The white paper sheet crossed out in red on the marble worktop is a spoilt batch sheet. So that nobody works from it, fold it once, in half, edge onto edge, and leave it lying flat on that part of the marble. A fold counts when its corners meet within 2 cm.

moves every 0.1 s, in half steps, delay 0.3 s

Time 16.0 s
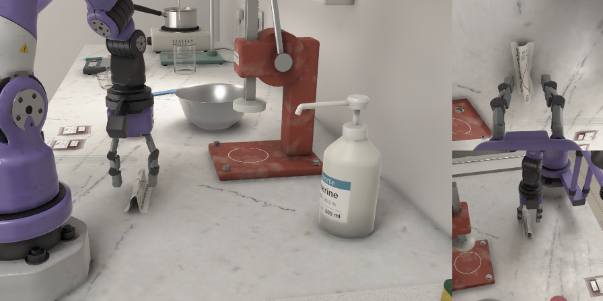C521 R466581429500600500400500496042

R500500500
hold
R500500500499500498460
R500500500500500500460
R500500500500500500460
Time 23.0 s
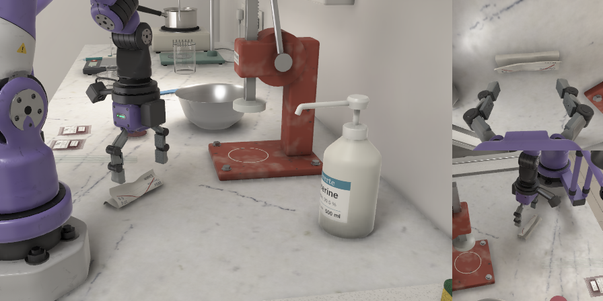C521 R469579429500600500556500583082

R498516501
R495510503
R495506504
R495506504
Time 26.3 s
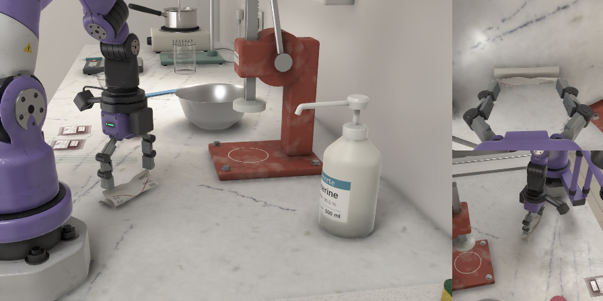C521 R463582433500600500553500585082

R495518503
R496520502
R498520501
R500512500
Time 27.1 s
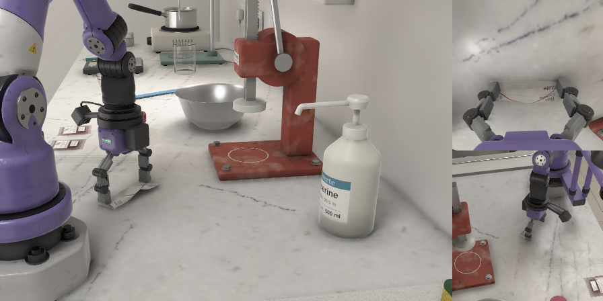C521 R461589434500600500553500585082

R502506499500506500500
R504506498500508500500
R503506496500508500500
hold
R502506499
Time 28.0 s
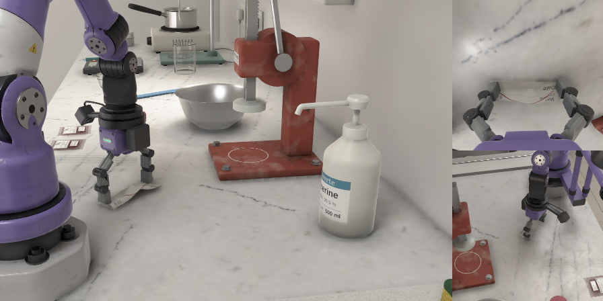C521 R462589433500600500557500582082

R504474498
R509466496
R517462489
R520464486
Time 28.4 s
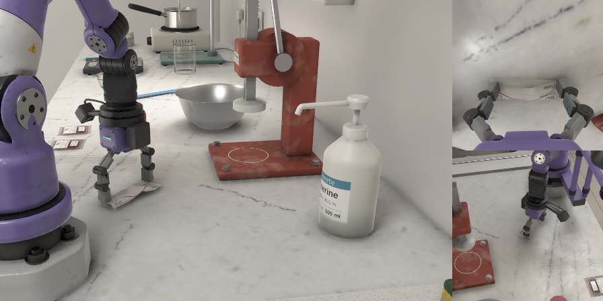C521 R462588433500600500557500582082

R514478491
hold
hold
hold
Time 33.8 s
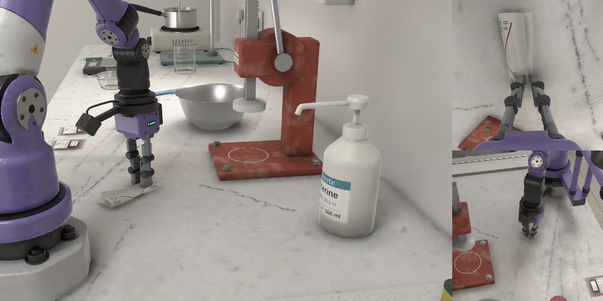C521 R467585440502600498421503561014

hold
R500494500500500500513
R500486500
R500478500
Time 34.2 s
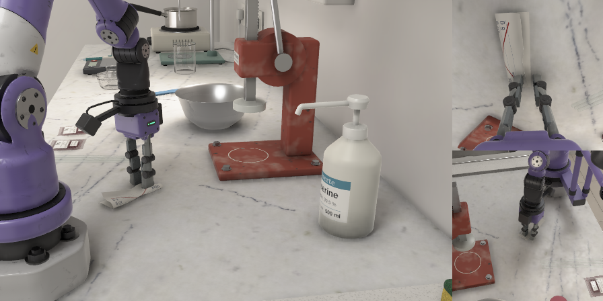C521 R467585440502600498421503561016

R504470498
R509472491504500505500
R514478484506500508500
R520486481505498506500
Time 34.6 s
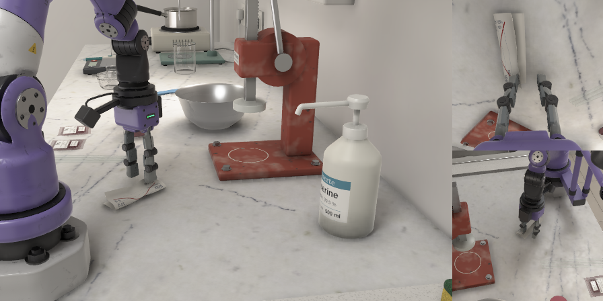C521 R467581440502600498421503561029

R521494483
R514500489
R508502494
hold
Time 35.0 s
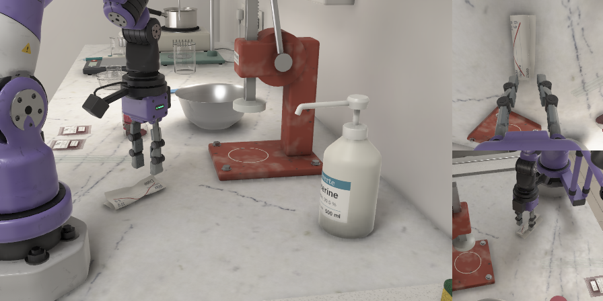C521 R470577436498600502420497560029

hold
hold
R494500487500502500500
R485502474500504500500
R481502465500506500500
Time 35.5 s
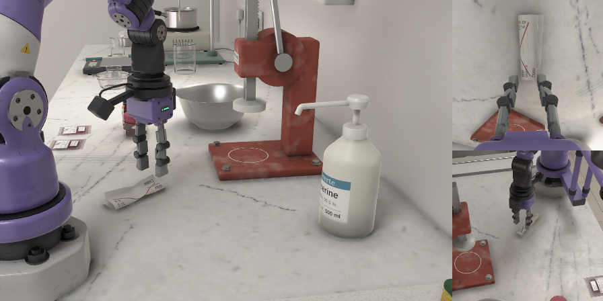C521 R472577435498600502420497560029

R482504462498506501500
R485506469
R490506480500502500500
R495502489
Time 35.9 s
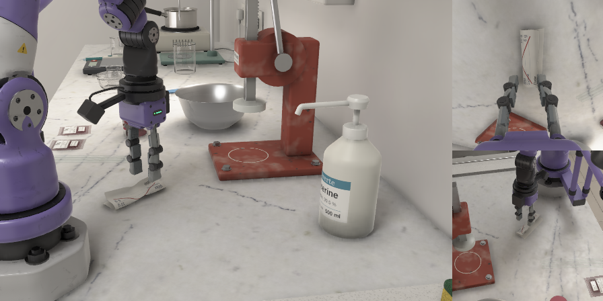C521 R469577430498600502422497562029

hold
hold
hold
R499508503
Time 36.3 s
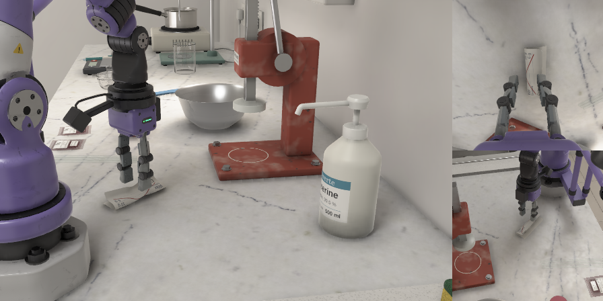C521 R467578425498600502423497564029

R497514504
R496514502
R498514501
R496514502
R494512505
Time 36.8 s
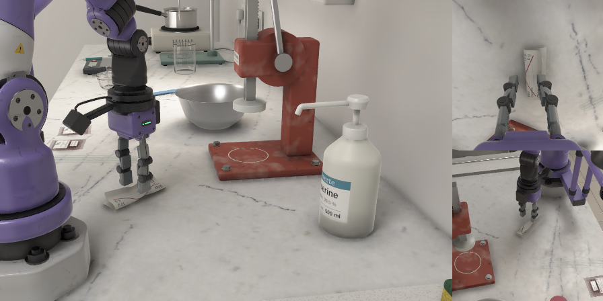C521 R466580426498600502423498564029

R492510506
R495510507
R497510504
R498510501
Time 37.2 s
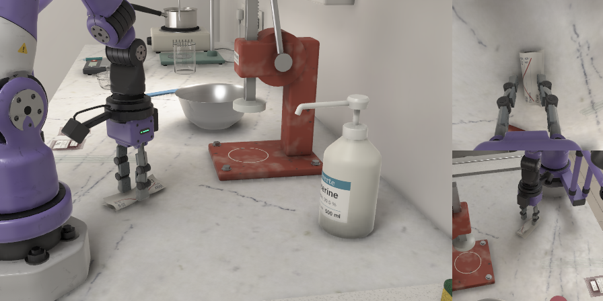C521 R465583426498600502423498564029

hold
hold
hold
R500502500500500500491
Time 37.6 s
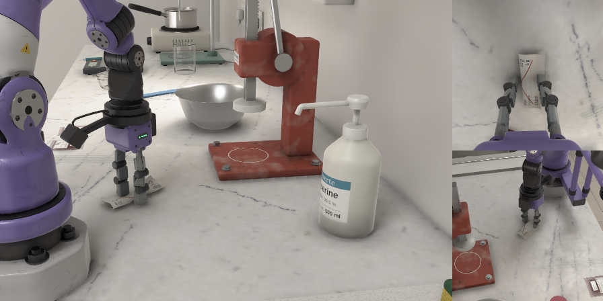C521 R465585427498600502423498564029

hold
hold
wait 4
R500502500500500500497
hold
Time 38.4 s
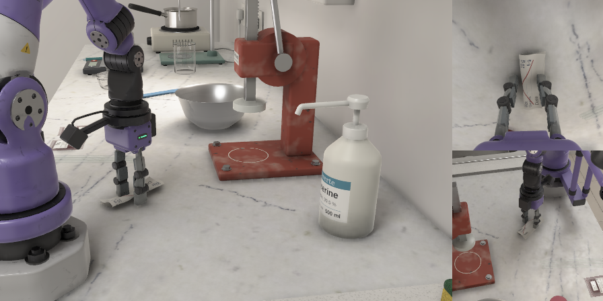C521 R465585427498600502423498564025

hold
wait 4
R501502497499502498510
hold
hold
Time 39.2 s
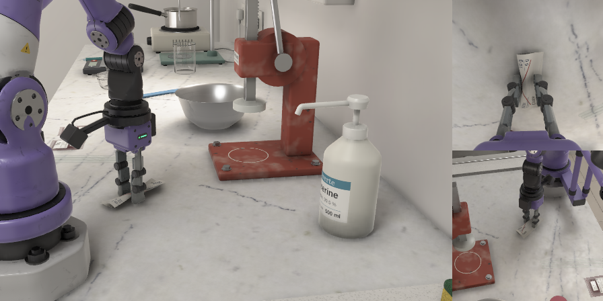C521 R464585427498600502423497564019

R500502500
hold
hold
R500498500
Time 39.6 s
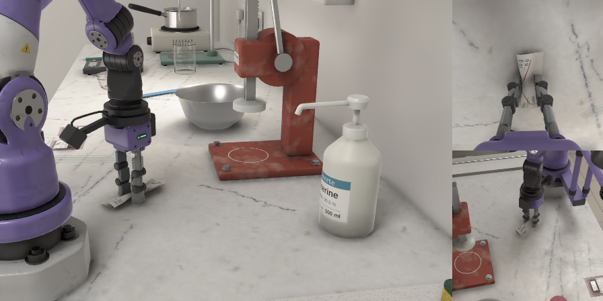C521 R465585427499600502424498565020

R500492500
R502484499
R504476498
R503472496
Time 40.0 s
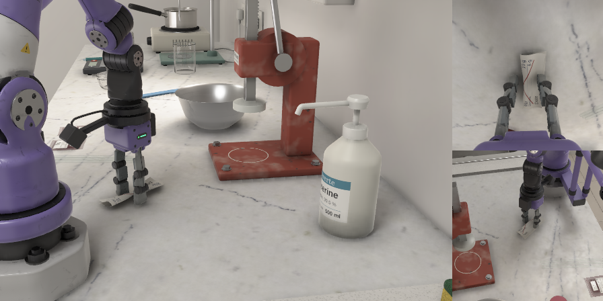C521 R465585427499600502424498564029

R503472496
R503480496
R502492499
hold
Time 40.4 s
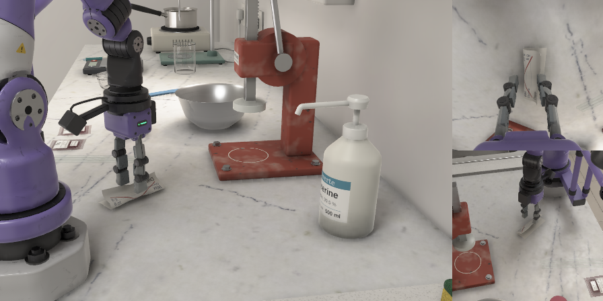C521 R465580427499600502424498564029

hold
R500498500498536501500
R500496500498574501500
R501496502500592500500
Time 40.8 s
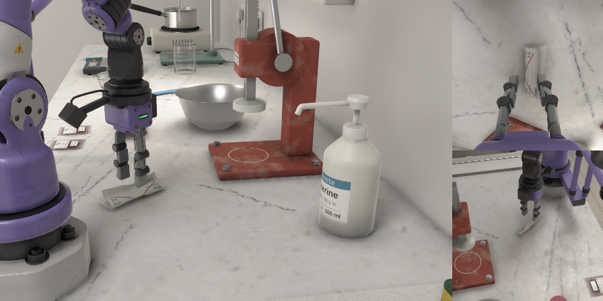C521 R465577426499600502424498564029

R501498502500602500500
R500500500498606501500
R500502500498606501500
R501506502498604501500
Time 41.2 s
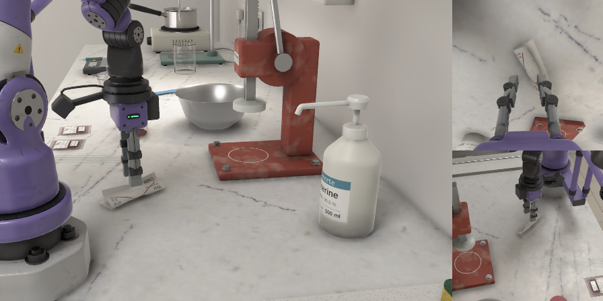C521 R466577427499600501470498595029

R501508502499596498500
R502514499499568498500
R499518498500540500500
R498518501500520500500
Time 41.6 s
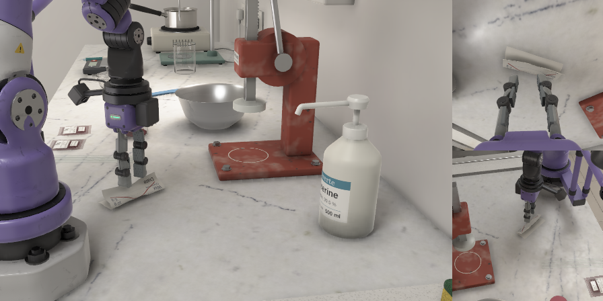C521 R466577427500600500548500588029

R499518503
R497516504
R495514504
R495512503
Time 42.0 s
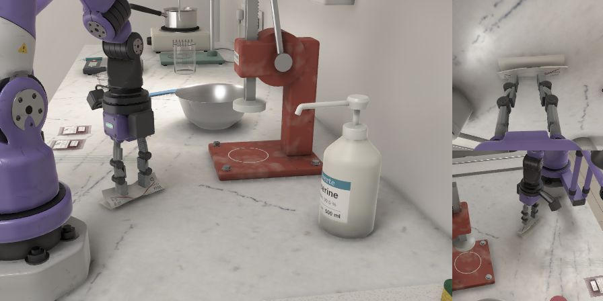C521 R466581427500600500570500571029

R497510504
R498508501
R500508500
hold
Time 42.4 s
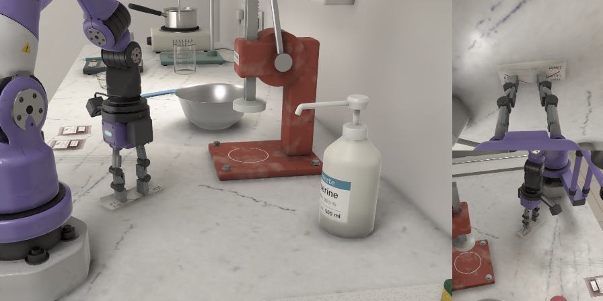C521 R465584428500600500570500571029

hold
R500498500
R500492500
R502482499
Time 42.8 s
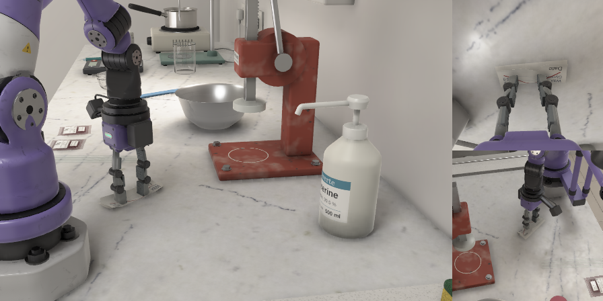C521 R465585428500600500570500571029

R504472498
R504468503
R504470505
R504482503
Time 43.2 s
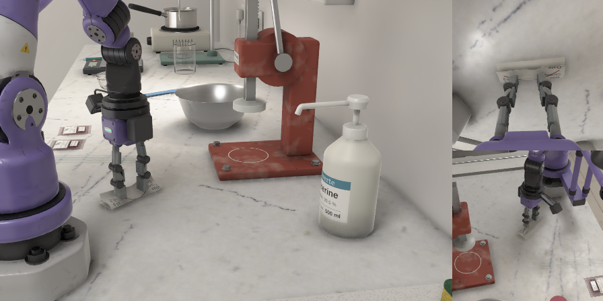C521 R465582428500600500570500572029

hold
hold
hold
R500486500500500500540
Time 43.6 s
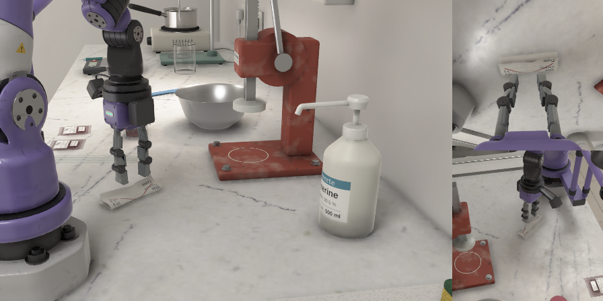C521 R466577428500600500570500572029

R500468500500500500540
R500452500500500500540
R498442501500500500540
R498438501500500500540
R500442500498500501540
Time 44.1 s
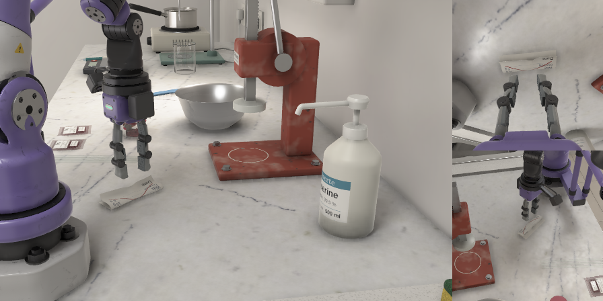C521 R466573428500600500570500572029

R502460499498500501529
R500478500
R500490500
hold
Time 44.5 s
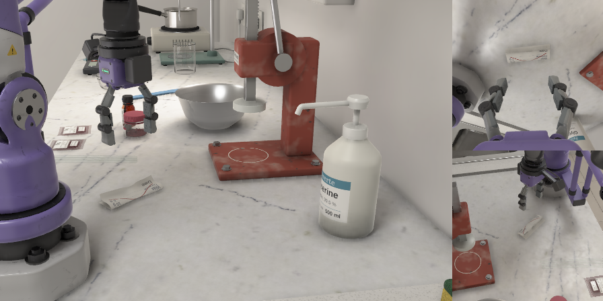C521 R465560428500600500570500572069

R500500500
hold
hold
hold
R494516496501498502460
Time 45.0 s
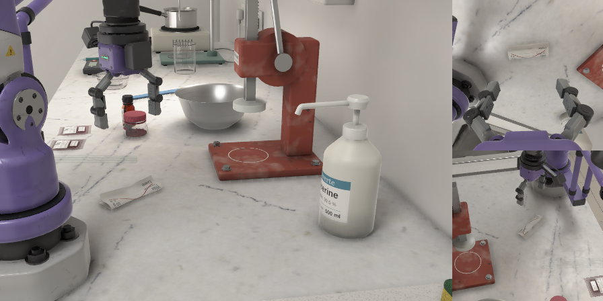C521 R465557428500600500570500572082

R486534494502498504460
R480548492502498504460
R478556491502496504500
R477558489502496504500
R477556489502496504460
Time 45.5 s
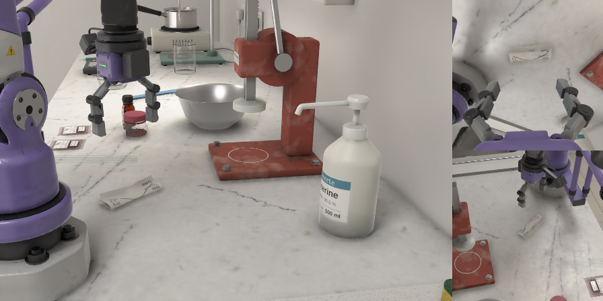C521 R464559428499600500569500572082

R480546490501496502460
R486534494501496502464
R492526497
R497520499
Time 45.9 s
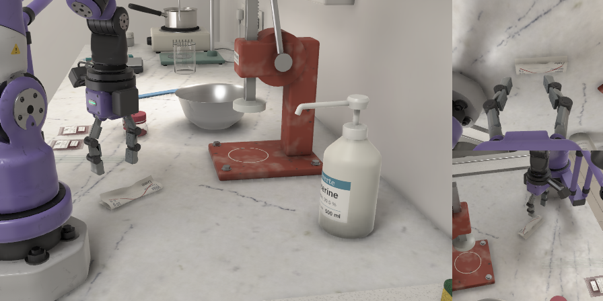C521 R459574425496600501567502574045

R498516501
R498516501
R499516503
R497514504
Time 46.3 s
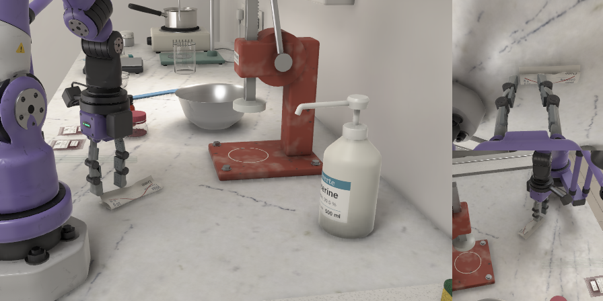C521 R457580424496600501566502575022

R496512502
R498512501
R500508500
hold
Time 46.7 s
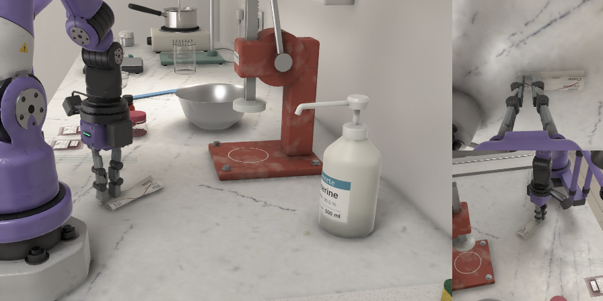C521 R456584425496600501566502575010

hold
R500498500
R499490498
R501482497
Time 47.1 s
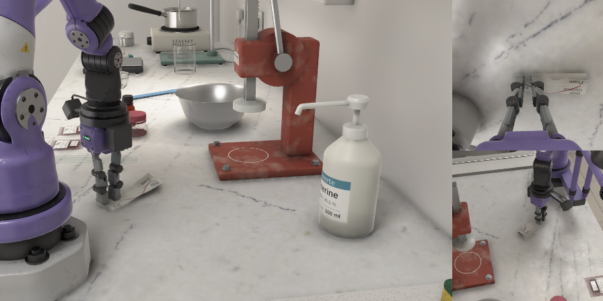C521 R456585425496600502566502575010

R505474496
R512466492
R513464489
R507478492
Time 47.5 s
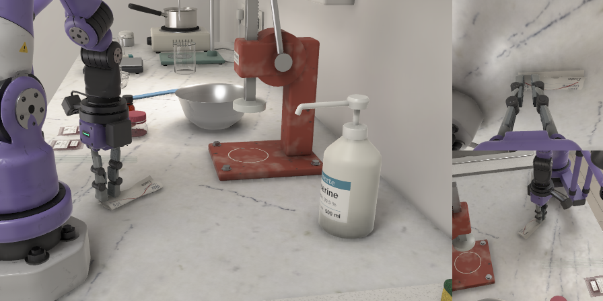C521 R456583425496600501566502575010

hold
hold
hold
R508484507500500500540
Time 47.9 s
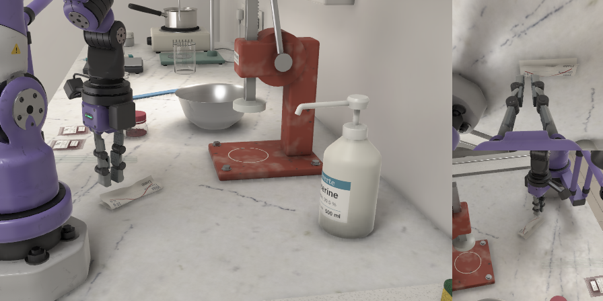C521 R458576423496600502566502575010

R518466514499500498540
R532460524498500496540
R544458536498500496540
R551462542498500496540
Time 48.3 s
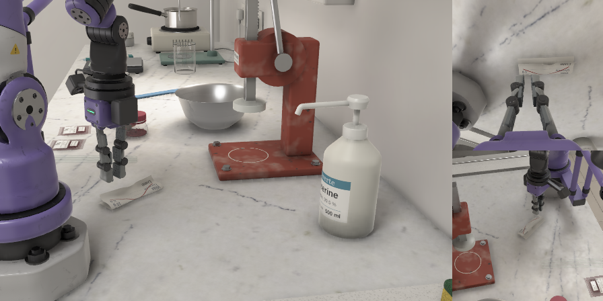C521 R460573424496600501566502575010

R551470540500500496540
R536480529500500496535
R522490518
R509496509
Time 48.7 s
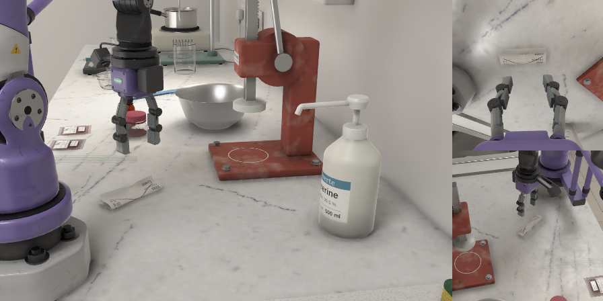C521 R469565432498600500566501575050

hold
R500500500
hold
hold
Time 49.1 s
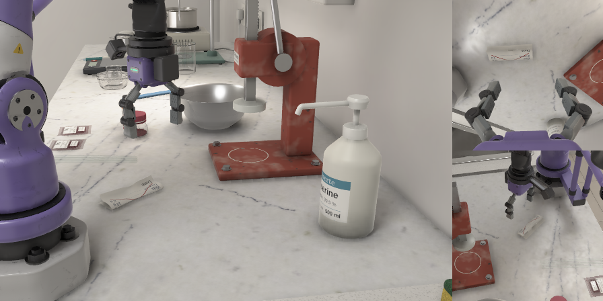C521 R474562435500600500566500575082

hold
hold
hold
hold
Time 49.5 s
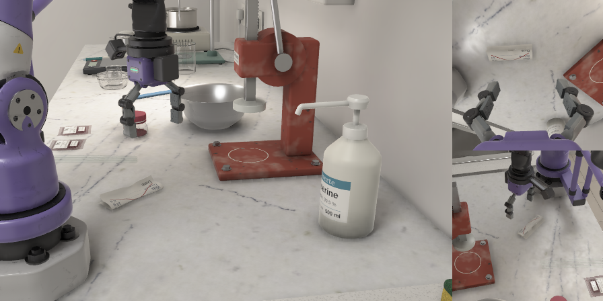C521 R474563435500600500566500575082

hold
hold
hold
hold
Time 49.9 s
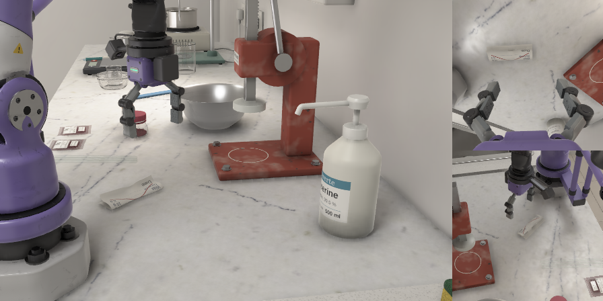C521 R474563435500600500566500575082

done
